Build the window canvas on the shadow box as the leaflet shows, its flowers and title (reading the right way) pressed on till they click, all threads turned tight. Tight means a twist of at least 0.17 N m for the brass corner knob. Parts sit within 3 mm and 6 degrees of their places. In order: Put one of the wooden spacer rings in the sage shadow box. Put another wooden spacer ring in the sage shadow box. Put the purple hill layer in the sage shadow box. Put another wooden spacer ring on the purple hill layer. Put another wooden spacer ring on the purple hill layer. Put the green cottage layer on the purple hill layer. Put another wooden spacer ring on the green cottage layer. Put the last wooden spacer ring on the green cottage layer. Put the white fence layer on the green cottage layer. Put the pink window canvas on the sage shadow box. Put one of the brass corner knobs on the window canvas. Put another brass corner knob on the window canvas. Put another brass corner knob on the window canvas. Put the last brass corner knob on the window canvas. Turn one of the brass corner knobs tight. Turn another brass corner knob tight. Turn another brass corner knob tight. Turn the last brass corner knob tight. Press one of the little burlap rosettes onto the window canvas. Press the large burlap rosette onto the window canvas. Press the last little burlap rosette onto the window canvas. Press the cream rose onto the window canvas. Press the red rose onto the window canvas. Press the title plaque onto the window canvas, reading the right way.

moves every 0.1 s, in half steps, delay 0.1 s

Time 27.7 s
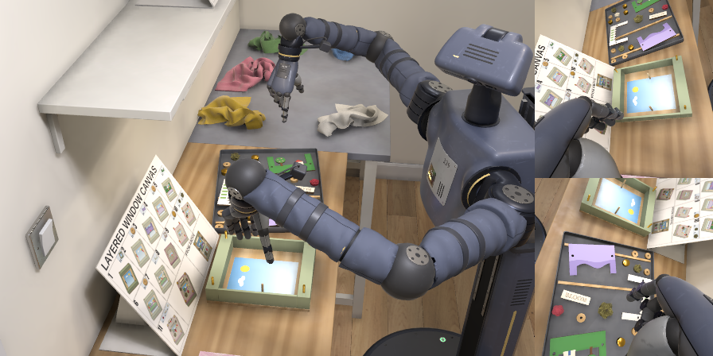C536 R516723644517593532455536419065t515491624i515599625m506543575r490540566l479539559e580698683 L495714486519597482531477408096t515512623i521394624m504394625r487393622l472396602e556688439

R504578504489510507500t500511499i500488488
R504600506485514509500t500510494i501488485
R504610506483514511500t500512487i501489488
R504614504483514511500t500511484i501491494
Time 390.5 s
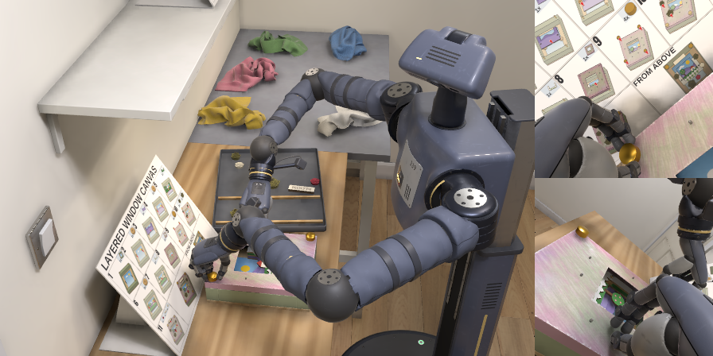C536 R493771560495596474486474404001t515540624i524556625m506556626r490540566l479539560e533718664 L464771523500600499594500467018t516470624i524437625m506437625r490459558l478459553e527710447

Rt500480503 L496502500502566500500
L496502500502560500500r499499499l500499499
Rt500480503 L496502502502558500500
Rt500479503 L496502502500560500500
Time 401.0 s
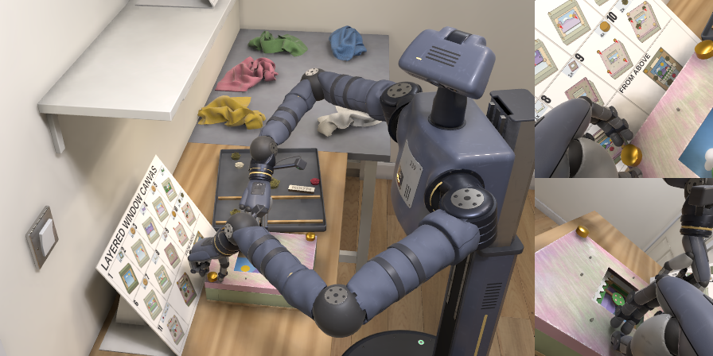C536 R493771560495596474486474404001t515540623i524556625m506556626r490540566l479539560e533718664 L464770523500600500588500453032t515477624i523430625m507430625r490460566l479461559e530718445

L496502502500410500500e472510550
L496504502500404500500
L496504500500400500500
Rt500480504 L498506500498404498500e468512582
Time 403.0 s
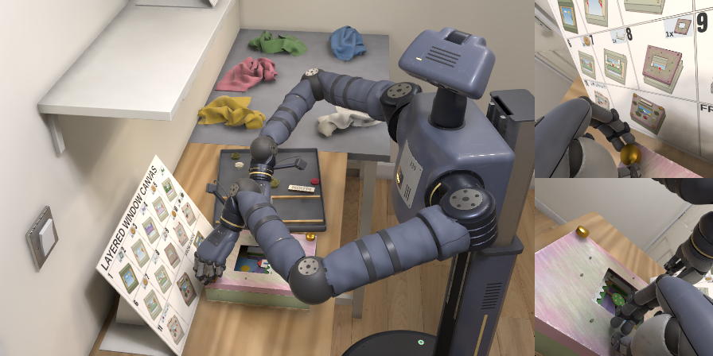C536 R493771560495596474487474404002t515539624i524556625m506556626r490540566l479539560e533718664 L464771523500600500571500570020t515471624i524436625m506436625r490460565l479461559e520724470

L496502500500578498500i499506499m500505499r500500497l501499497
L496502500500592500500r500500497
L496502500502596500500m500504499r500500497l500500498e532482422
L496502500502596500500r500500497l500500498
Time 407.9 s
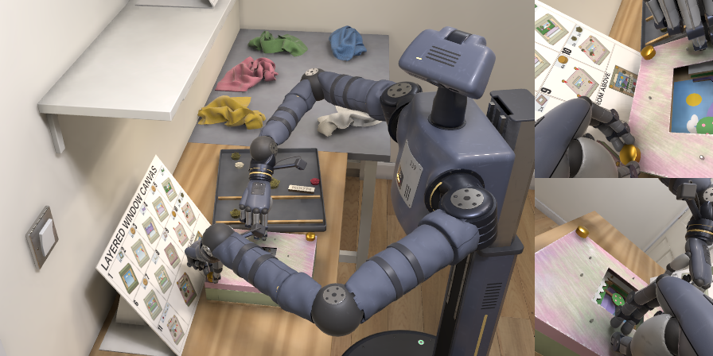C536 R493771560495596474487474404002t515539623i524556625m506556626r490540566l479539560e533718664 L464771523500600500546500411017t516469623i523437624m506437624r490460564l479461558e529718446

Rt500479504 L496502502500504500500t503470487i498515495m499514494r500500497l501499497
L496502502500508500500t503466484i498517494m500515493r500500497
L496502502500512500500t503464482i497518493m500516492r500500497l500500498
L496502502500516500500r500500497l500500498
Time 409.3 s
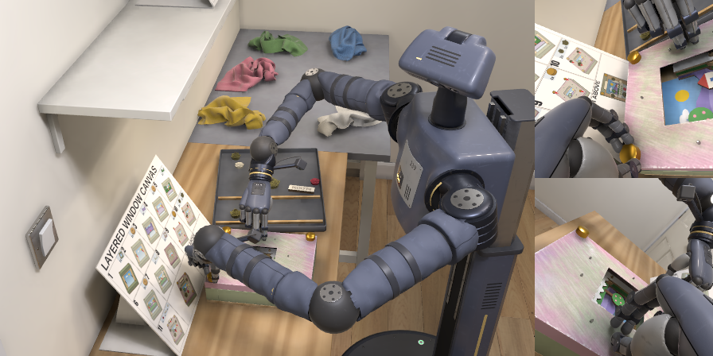C536 R493771560495596474487474404003t515539623i524556625m506556626r490540566l479539560e533718664 L464771523500600500530500405016t518468623i522437625m505438624r490459556l478458551e528719448

Lt498465483i499519492
L496502502500504500500
Rt500479504 L498502502500504500500
L496502502500504500500
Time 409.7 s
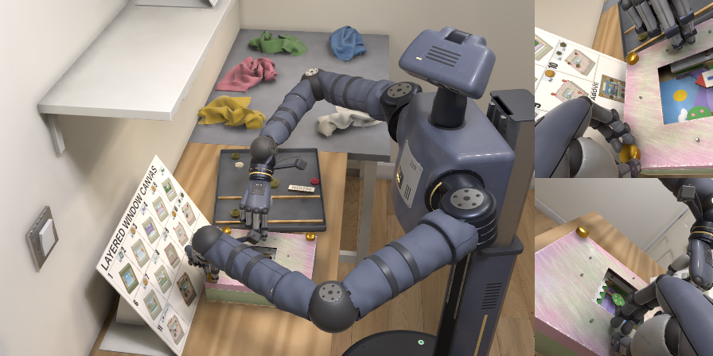C536 R493771560495596474487474404003t515539623i524556625m506556626r490540566l479539560e533718664 L464771523500600500527500404015t518468623i524438624m505438624r490457556l478458551e528719449

Rt500480504 L496502504500506500500t497465483i496517494
hold
L496502504500504498500
L496502502500504498500
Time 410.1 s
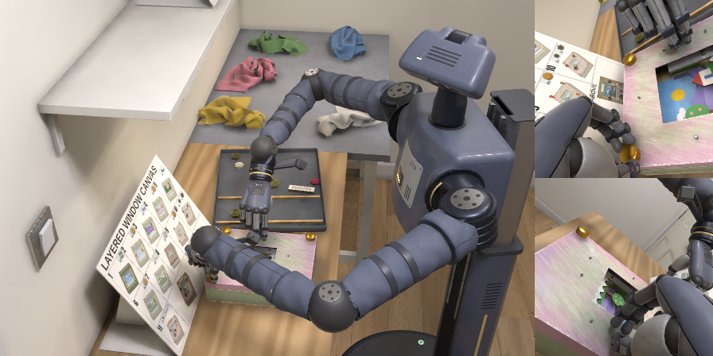C536 R493771560495597474487474404003t515539623i524556625m506556626r490540566l479539560e533718664 L464771523499600500524500403015t516468623i524437625m505438624r490457556l478458551e527720449

Rt500481504 L496502502500506500500
hold
L496502504500504500500
L496502504500504500500
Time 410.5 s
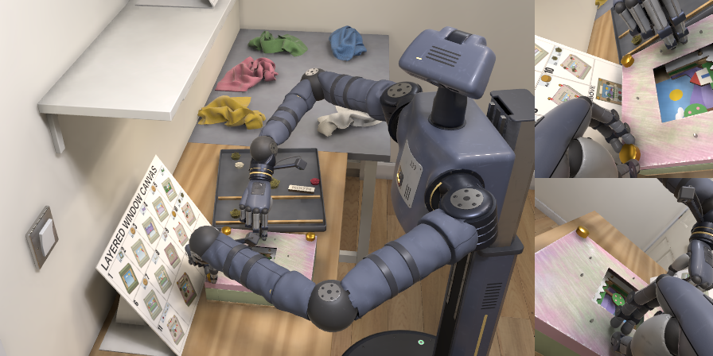C536 R493771560495597474487474404002t515539624i524556625m506556626r490540566l479539560e533718664 L464771523500600500521500402015t516468623i523437625m505438624r490457556l478458551e527720450

L496502504498506500500
hold
L496502502500504498500
L496502502500504498500
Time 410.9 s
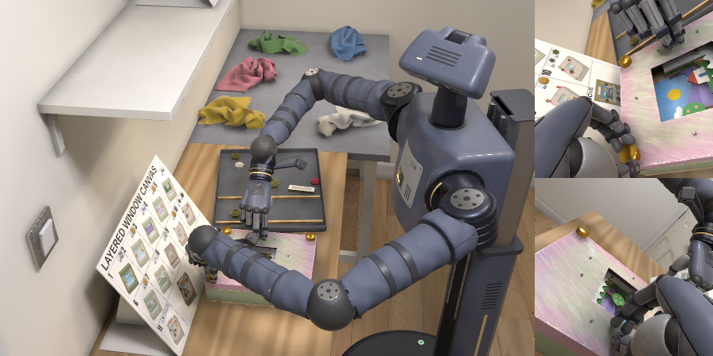C536 R493771560495597474487474404002t515539624i524556625m506556626r490540566l479539560e533718664 L464771523499600500519500402015t516468623i523438625m505438624r490457556l478458551e527720451

L496502504500506500500t497465483i497518492m501514493
Rt500479503
L496502502500504500500
L496502502500506500500
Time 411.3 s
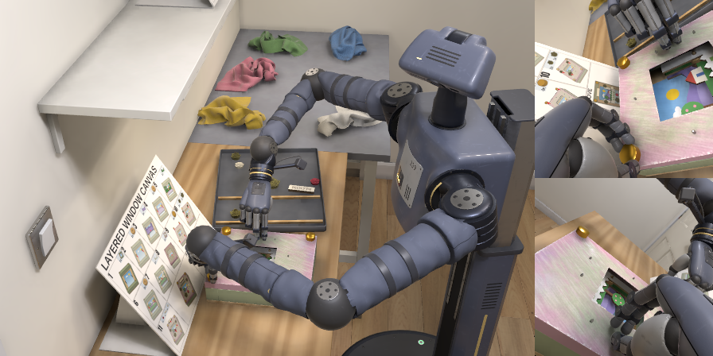C536 R493771560495597474487474404002t515539624i524556625m506556626r490540566l479539560e533718664 L464771523500600500516500401016t516469623i523438624m506438624r490457556l478458551e526720451

hold
Rt500479504 L498502502500504498500
Rt501480504 L498502502500504498500
L496502504500506500500
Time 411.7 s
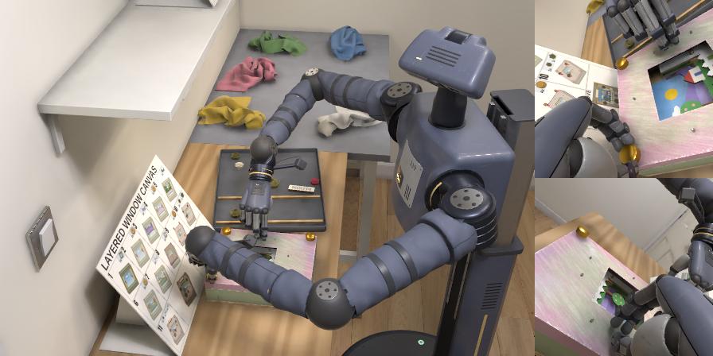C536 R493771560495597474487474404002t515539623i524556625m506556626r490540566l479539560e533718664 L464771523500600500514500401016t514468623i523437624m506438624r490457556l478458551e526720451

L496502502500506500500
Rt501481504
L498502502498504500500
Rt501482504 L498502502498506500500
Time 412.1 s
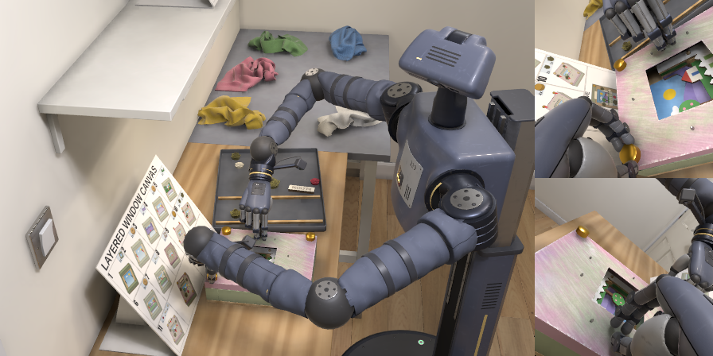C536 R493771560495597474487474404002t515539623i524556625m506556626r490540566l479539560e533718664 L464771523500600500511501401016t514469623i523437624m506438624r490457556l478458551e526720452

hold
Rt501482504
Rt501483504 L498502502500502498500
hold
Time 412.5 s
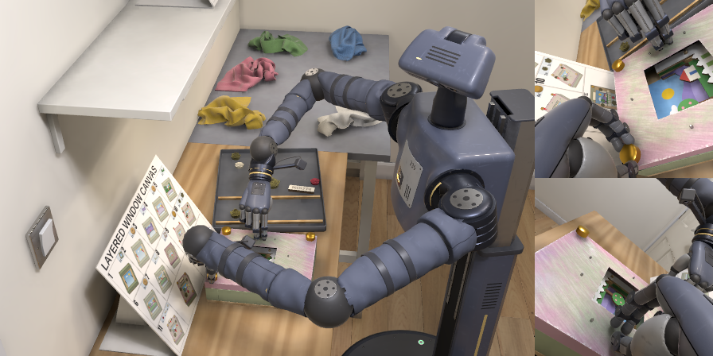C536 R493771560495597474486474404002t515540623i524556625m506556626r490540566l479539560e533718664 L464771523499600500509500400016t514469623i523437624m506438624r490457556l478458551e526720453

hold
L498502502500502500500
Rt501483504 L498502502500504500500
L498502502500506500500
Rt501484504
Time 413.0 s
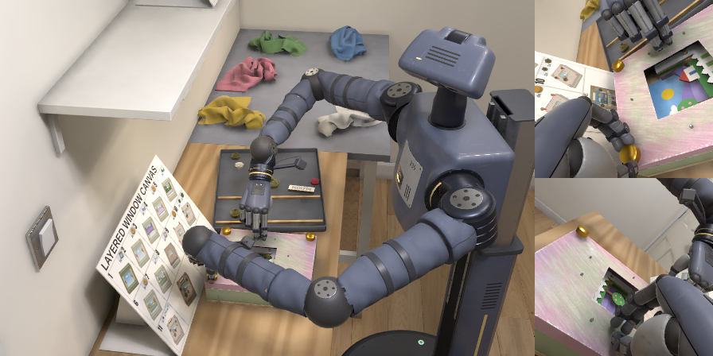C536 R493771560495597474486474404001t515540623i524556625m506556626r490540566l479539560e533718664 L464771523500600500508500400016t514469623i523437624m506438624r490457556l478458551e526720453

L498502502500506498500
Lt501465483m499514494
L498502502500506500500
hold
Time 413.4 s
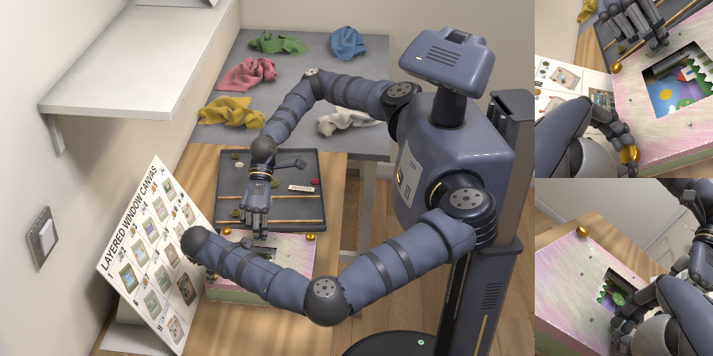C536 R493771560495597474486474404001t515540623i524556625m506556626r490540566l479539560e533718664 L464771523500600500505500400016t514469623i523437624m506438624r490457556l478458551e525721454

Rt501483504 L496502504500504500500
L496502504498506500500
hold
Rt501483504
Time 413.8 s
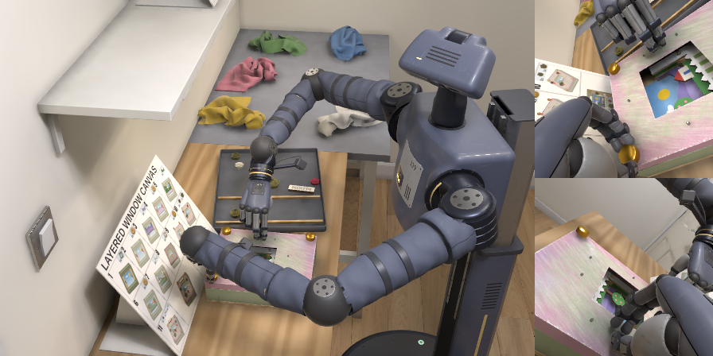C536 R493771560495597474486474404001t515540623i524556625m506556626r490540566l479539560e533718664 L464771523499600500502500400016t514468623i523437624m505438624r490457556l478458551e525721454

hold
Rt501482504
hold
L496502502500502498500
Rt501481503 L496502502500504498500
L496502502500504500500
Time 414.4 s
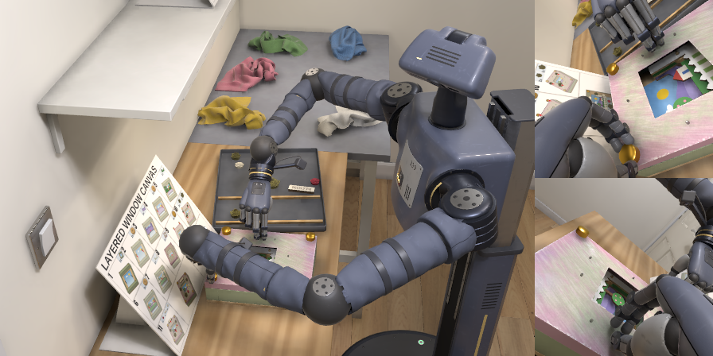C536 R493771560495597474486474404001t515540624i524556625m506556626r490540566l479539560e533718664 L464771523500600500501500400016t514468623i522437624m505438624r490457556l478458551e525721455

Rt500480503 L496502502500504500500
L496502502500504500500
Rt500480504 L496502504500506500500
hold
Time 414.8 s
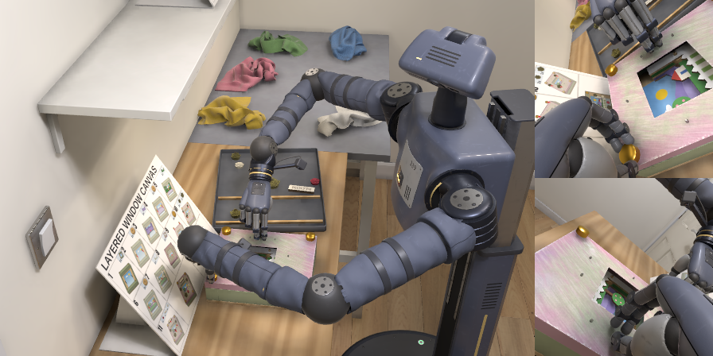C536 R493771560495597474487474404002t515539623i524556625m506556626r490540566l479539560e533718664 L464771523500600500499500400016t514468623i522437624m505438624r490457556l478458551e524721455

Rt500480504 L496502502500506500500
hold
L496502504500504500500
Rt500479504
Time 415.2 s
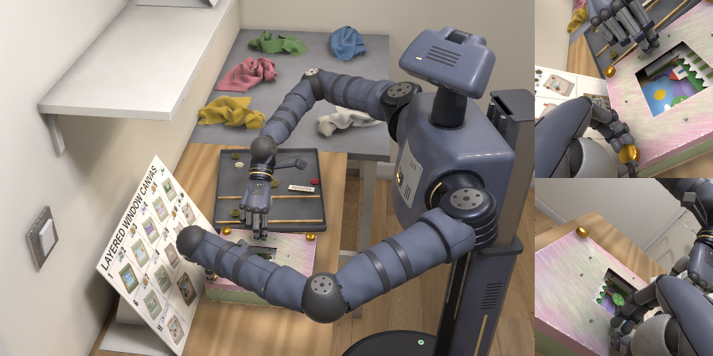C536 R493771560495597474486474404002t515539624i524556625m506556626r490540566l479539560e533718664 L464771523500600500496500400016t515468623i522437624m505438624r490457556l478458551e524721456

hold
hold
L496502502500504498500
Rt500479503
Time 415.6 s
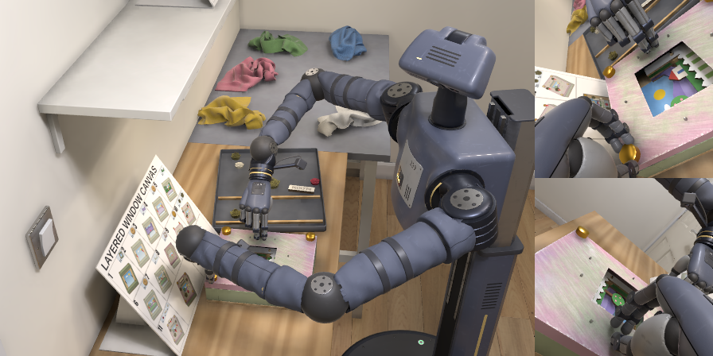C536 R493771560495596474487474404002t515539624i524556625m506556626r490540566l479539560e533718664 L464771523500600500495500400016t515468623i522437624m505438624r490457556l478458551e524721456

L498502504500506500500
hold
L498502502500506500500
hold
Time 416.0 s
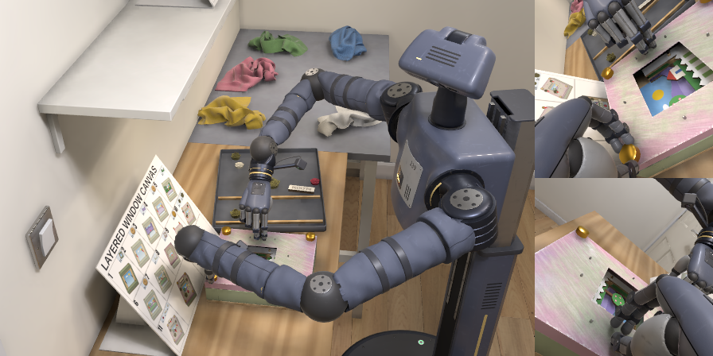C536 R493771560495597474487474404002t515539624i524556625m506556626r490540566l479539560e533718664 L464771523500600500492500400016t515468623i522437624m505438624r490457556l478458551e524721457

L496502504498506498500
hold
Rt500478503 L498502502500506500500
L498502502
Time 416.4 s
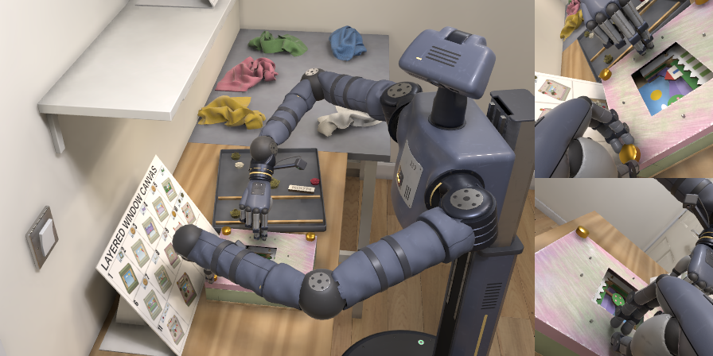C536 R493771560495597474487474404002t515539624i524556625m506556626r490540566l479539560e533718664 L464771523500600500489500401016t515469623i522437624m505439624r490457556l478458551e523721458

Rt500478504 Lt498465482i498519492
hold
hold
L498502504500504500500
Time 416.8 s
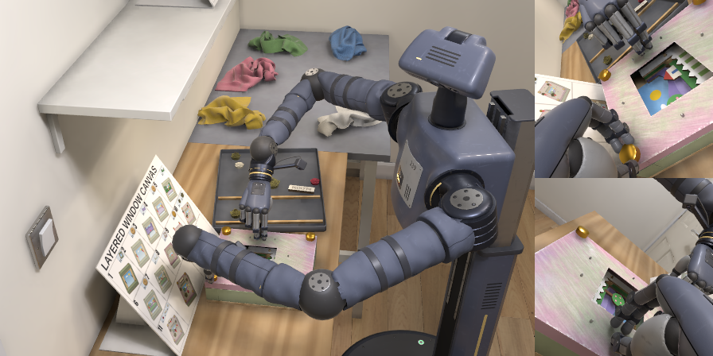C536 R493771560495596474487474404003t515539624i524556625m506556626r490540566l479539560e533718664 L464771523500600500488500401015t515468623i522437624m505438624r490457556l478458551e523721458

L498502504500506500500
hold
L498502504500506498500
hold
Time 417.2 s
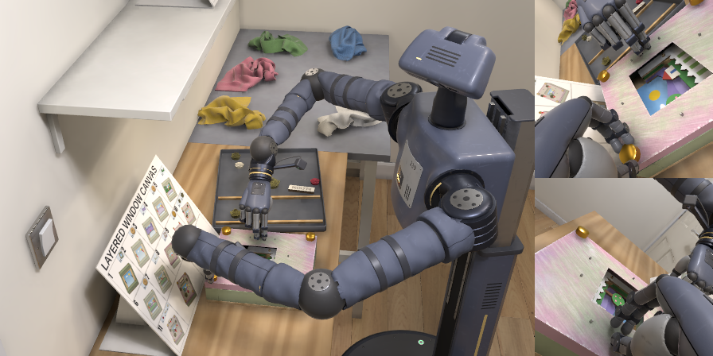C536 R493771560495597474487474404003t515539624i524556625m506556626r490540566l479539560e533718664 L464771523500600500486500401015t515468623i522437624m504438624r490457556l478458551e523721458

L498502502498506500500
Rt500479503 L498502502498506500500
L498502504500506500500
L498502502500506500500
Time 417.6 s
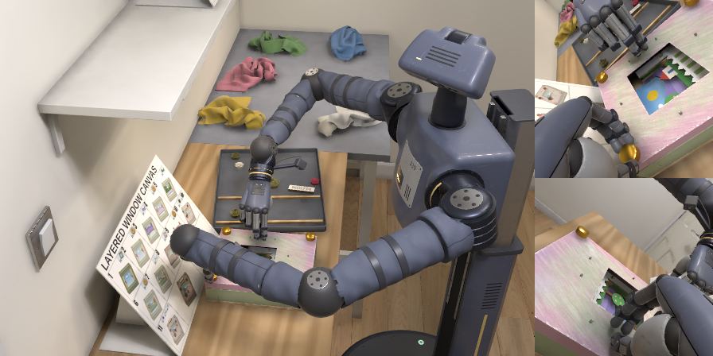C536 R493771560495597474487474404003t515539624i524556625m506556626r490540566l479539560e533718664 L464771523500600500483500401015t515468623i522437624m504438624r490457556l478458551e523721459

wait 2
Rt500480504 Lt498473489i499515495m501510496
Lt498490497i500505499m501503499
Rt500481504 Lt500501500i500499500m500499500
Lt499502500i499498500m500498500
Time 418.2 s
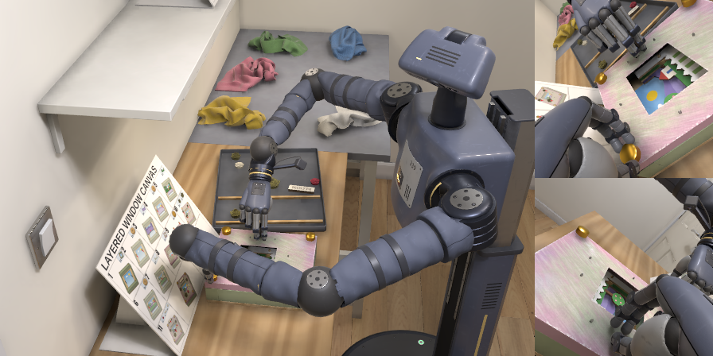C536 R493771560495597474486474404002t515539623i524556625m506556626r490540566l479539560e533718664 L464771523499600500481500402017t516469624i523436625m505438624r490457556l478458551e522721460

Rt500481504 Lt499502500i499497500m499496500
Rt500481504 L498502502500502498500t499503499i499496500m499496500
Rt500481504 Lt499505500i500496500m501495500r500502504l500501504
Rt500482504 L496502500i501498501m502496501l500501503
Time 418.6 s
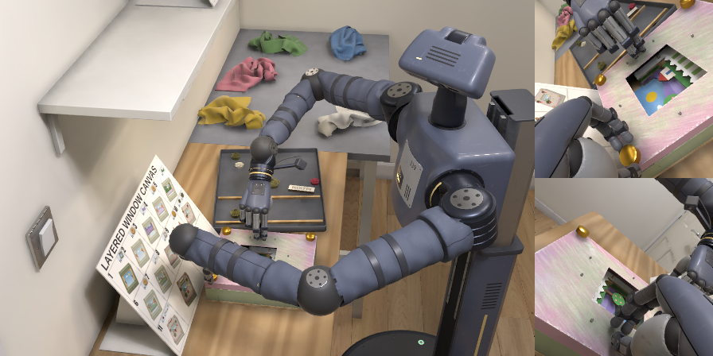C536 R493771560495597474486474404002t515539623i524556625m506556626r490540566l479539560e533718664 L464771524500600500480500402025t516474623i522433625m504434624r490457556l478458551e522721460

Lr500502507l501502505
Lt500500501i501499501l500500503
Li501499500r500500504l500500503
Rt500481504 Lr500500502l500500503
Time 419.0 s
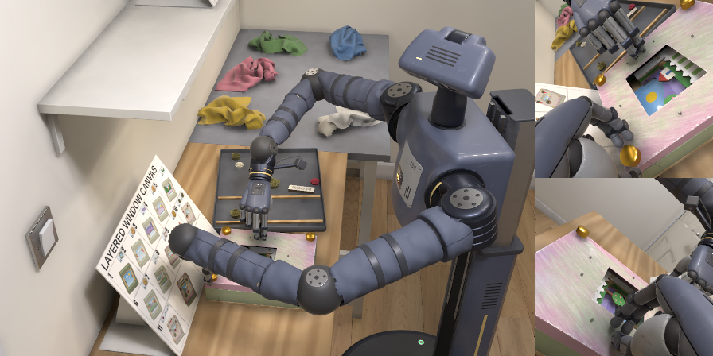C536 R493771560495596474486474404001t515540623i524556625m506556626r490540566l479539560e533718664 L464771524500600500480500402031t515477624i523431626m506431625r490460563l478460556e522721461

Lr500500502l500500502
Lr500500502
Ll501500501
hold
Rt500480504 L496504498
Ll500501501
hold
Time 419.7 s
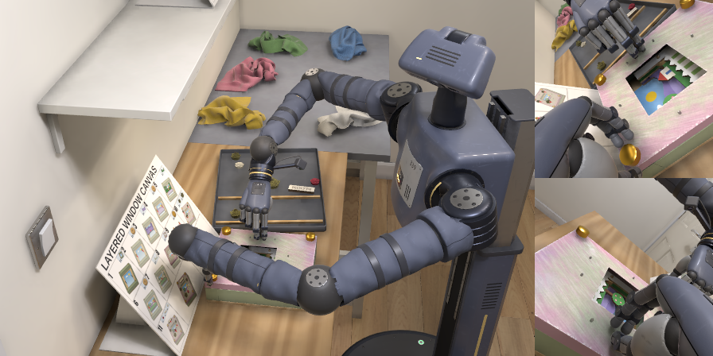C536 R493771560495596474486474404001t515540624i524556625m506556626r490540566l479539560e533718664 L464771523500600500480500402031t515476625i524430626m506431625r490459566l479460559e522721461

hold
R502512502 L498482502
R502494502t500479503 L498462502e496474494
R502476504t500480503 L496452500
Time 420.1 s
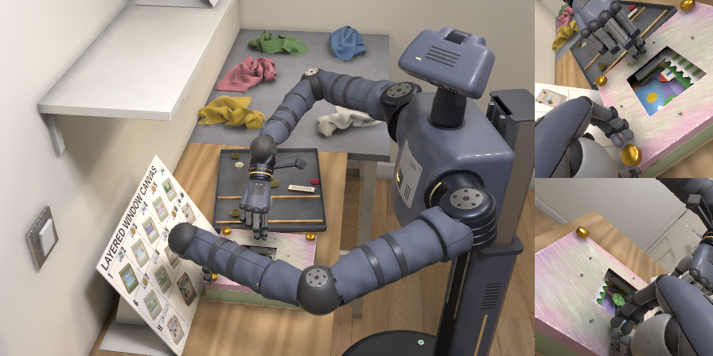C536 R493770560496597475487474404005t515537625i524556625m506556626r490540566l479539560e533718664 L464768523500600500480500402031t515476625i524430626m506431625r490459566l479461560e522720460

R502466504 L500456500
R502458500t500506500 L502472500
R502460498t500515498
R500474498t500515497 L500502498500500500500
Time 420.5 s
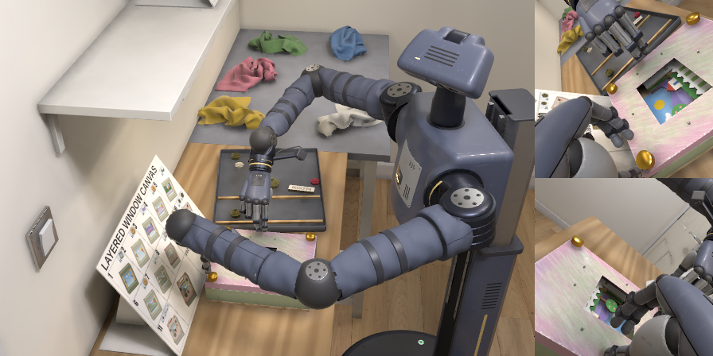C536 R494763560496597475486474404017t515524627i524556625m506556626r490540566l479539560e533715665 L463761523500600500480500402031t515476625i524430626m506431625r490459566l479461560e521715459

Rt500510498 L500502500
hold
hold
hold
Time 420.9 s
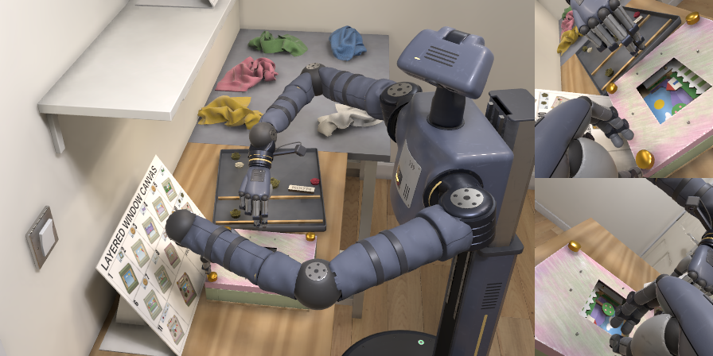C536 R494761560496597475486475404004t515537625i524556625m506556626r490540566l479539560e533714665 L463761523500600500480500402031t515476625i524430626m506431625r490459566l479461560e521715459

hold
L502500500
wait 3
B496500499
B484500497
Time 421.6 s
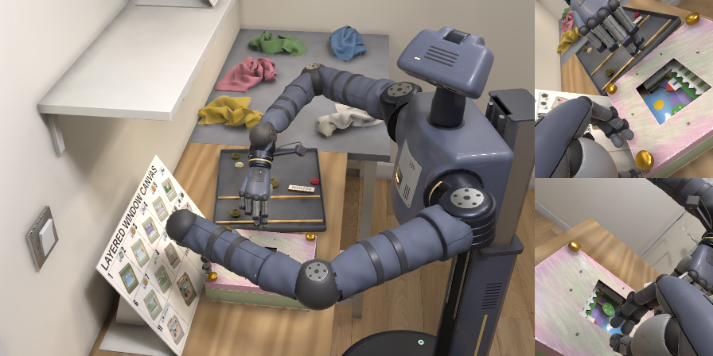C536 R494761560497597475486475404004t515537625i524556625m506556626r490540566l479539560e533714665 L464761523500600500480500402031t515476625i524430626m506431625r490459566l479461560e522715459

B468500494
B455500493
B450500492
B452500492
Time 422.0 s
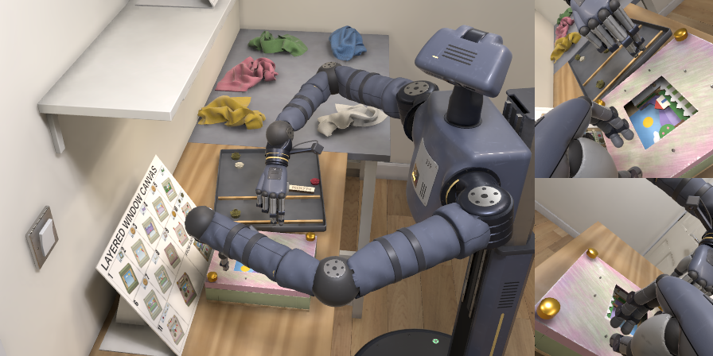C536 R508761564496597475485475405004t515537625i524556625m506556626r490540566l479539560e547714668 L477761528501600500478500402031t515476625i524430626m506431625r490459566l479461560e532715462

B462500493
B478500496
hold
hold
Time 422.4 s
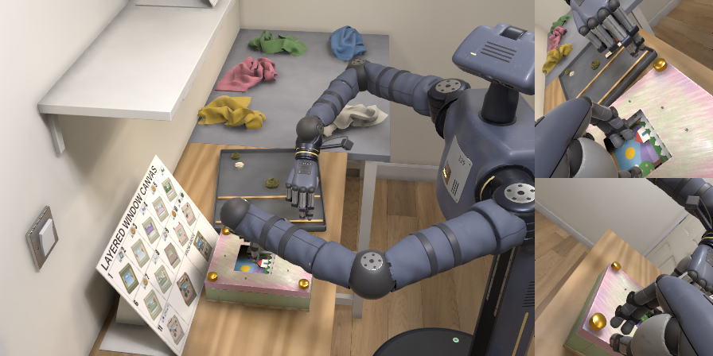C536 R523760567495597475483474405004t515537625i524556625m506556626r490540566l479539560e565714671 L492760531500600500477500403031t515476625i524430626m506431625r490459566l479461560e546715465

hold
hold
hold
R492494497 L504492498500492500500i500501500
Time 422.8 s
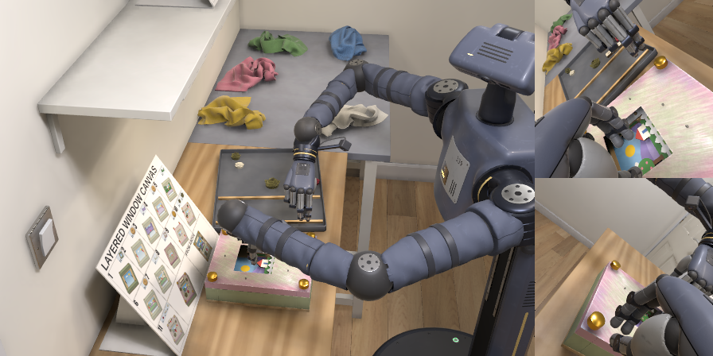C536 R522761567496597475483475405004t515537625i524556625m506556626r490540566l479539560e565714670 L491761531500600500477500403031t515476625i524430626m506431625r490459566l479461560e546715465

R474494494 L508488495500480500500
R447506486500498500500 L517494487500462500500
R423522480 L527502484500446500500
R410532475500498500500 L534506480500434500500
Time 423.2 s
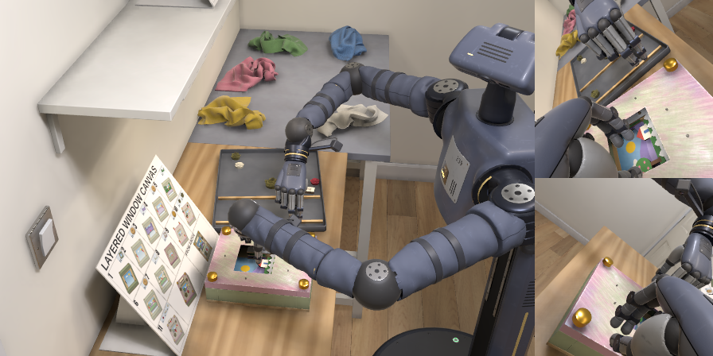C536 R514761565496597475484474405004t515537625i524556625m506556626r490540566l479539560e562715668 L493760530500600500497500400030t515476625i524431626m506431625r490459566l479461560e549715458

R407532477500498502500 L534506480500428500500e546484425
R423526482500498502500 L535506483500426500500e543476435
R445516488 L537506483502426500500
R472508494 L539506483502426500500
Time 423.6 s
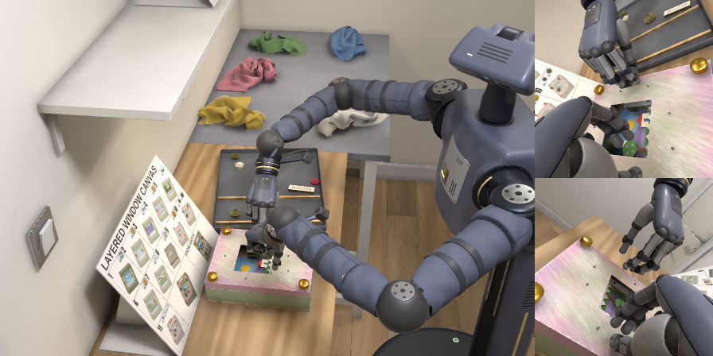C536 R496767561496597475485474404004t515537625i524556625m506556626r490540566l479539560e552721656 L500761525500600499547499412030t515476625i524431626m506431625r490459566l479461560e558713443

L539506483500426500500
R500500500500500500500 L537506483500426500500
L533506482500426500500
L533506482500424500500
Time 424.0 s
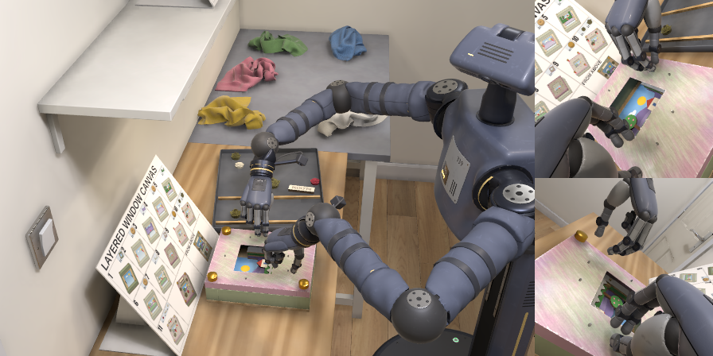C536 R494768560496597475485474404004t515537625i524556625m506556626r490540566l479539560e550722653 L509762521500600500586500449030t515476625i524431626m506431625r490459566l479461560e564712436

L533506482500424500500
L533506482500428498500e480508525
L531506482498432498500
L525504488498444500500
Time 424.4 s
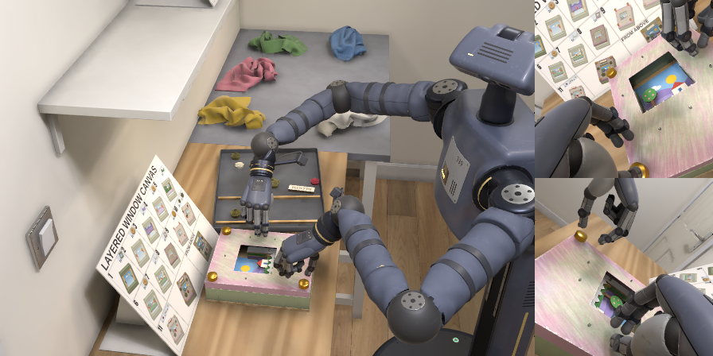C536 R494768560496597475485474404004t515537625i524556625m506556626r490540566l479539560e550722653 L516764517500600501600500500030t515476625i524431626m506431625r490459566l479461560e563715438

L519504491498460500500
L508504495498480498500
L502502498
hold
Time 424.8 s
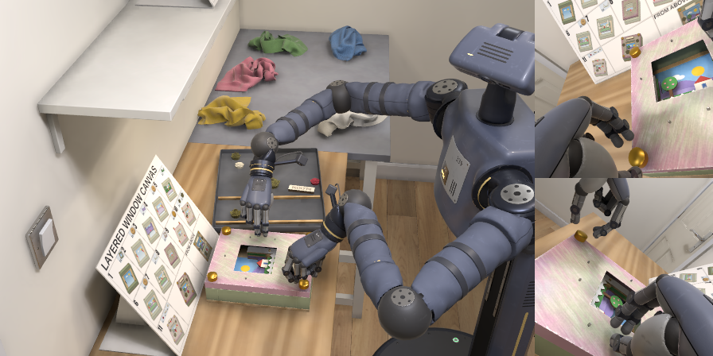C536 R494768560496597475485474404004t515537625i524556625m506556626r490540566l479539560e550722653 L519764516500600500597500524030t515476625i524431626m506431625r490459566l479461560e559717442

L500500502500500500500
hold
hold
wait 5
R500506500 L500510496
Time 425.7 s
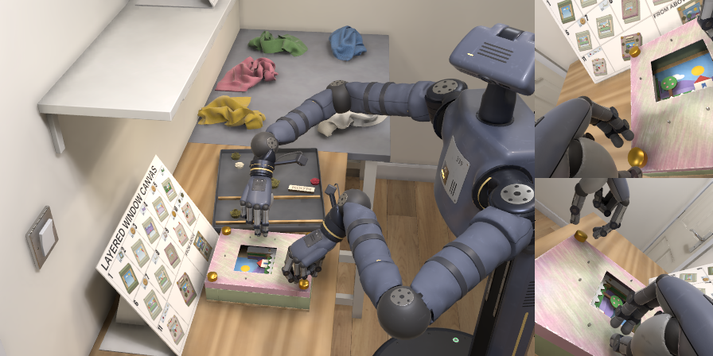C536 R494768560496597475485474404004t515537625i524556625m506556626r490540566l479539560e550722653 L519764516500600500597500524030t515476625i524431626m506431625r490459566l479461560e559717442

R500512498 L498520496
R498514498e498504496 L498522496
R498514498e498498498 L500518498500498500500
R498514500 L502514498
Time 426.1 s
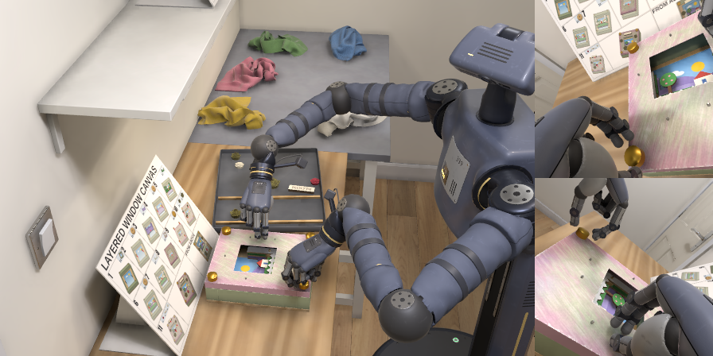C536 R494770560496597475485474404004t515538625i524556625m506556626r490540566l479539560e550723653 L518768515500600500597500524030t515476625i524431626m506431625r490459566l479461560e560718442

R500518500500498500500 L500512500
R500522500
R500528498t499497500
R500528496500500500500
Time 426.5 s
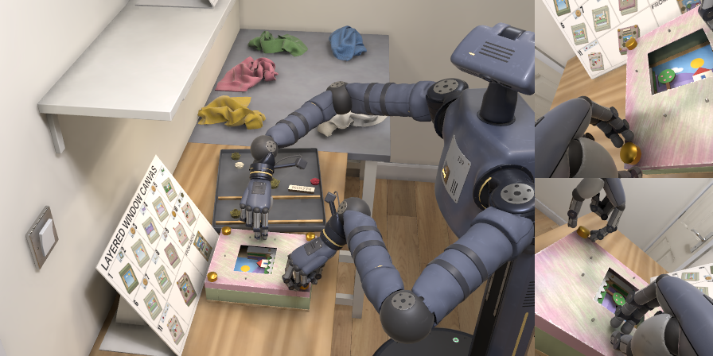C536 R494771560496596474486474404001t516540624i524556625m506556626r490540566l479539560e550723653 L519770515500600500597500525030t515476625i524431626m506431625r490459566l479461560e560720442

Rt499495501
Rt499493502
Rt499491503
Rt499490503
Rt498489504
Rt498488504
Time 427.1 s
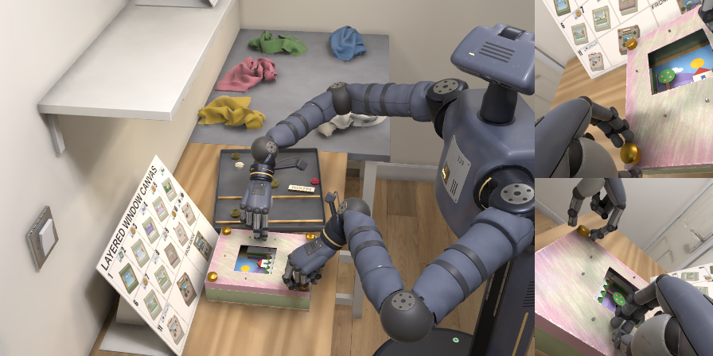C536 R493771560495596474486473405000t516542622i524556625m506556626r490540566l479539560e550724653 L519770515500600500597500525030t515476625i524431626m506431625r490459566l479461560e560720442

R500524498t498487504 L494502500
Rt498486504
R500524500t498485504
Rt498485504
Rt498484503
Rt498484503 Lt500495500i500506500m500505500
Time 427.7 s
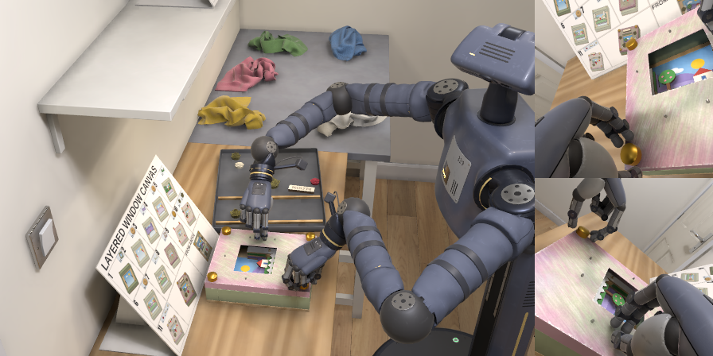C536 R494771560495596474486473405000t515541624i524556625m506556626r490540566l479539560e550723652 L519770515500600500597500525030t515476625i524431626m506431625r490459566l479461560e560720442

Rt498483503 L496502500500502498500
R500526502t498482504 Lt500495500i500506500m500505500
L496502500500502500500t500499500i500501500m501500500
Rt498481504 L496502500500502500500t500495499i499503499m500501499r500500499l500500499
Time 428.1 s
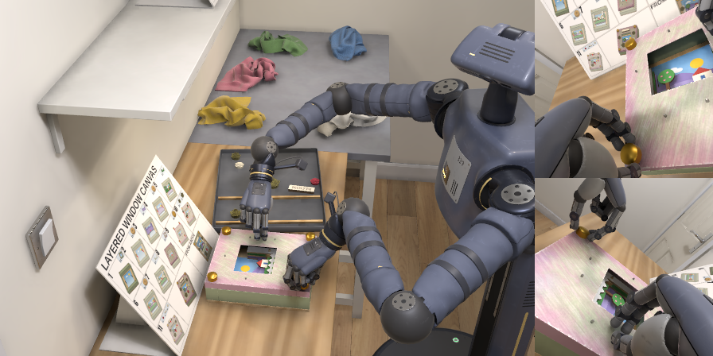C536 R493771559495596473486473405001t515540624i524556625m506556626r490540566l479539560e550723652 L519770515500600500597500524021t515472625i524436626m506436625r490459566l479461560e560720442

L496502500500504500500r500500497l501500497
Rt498480503 L496502500500522500500t500494499i499504499m500503500
L496502500500554500500m500502500r500500497l501500497e531478460
Rt498479503 L496502500500578500500i500504499r500500497l500500498
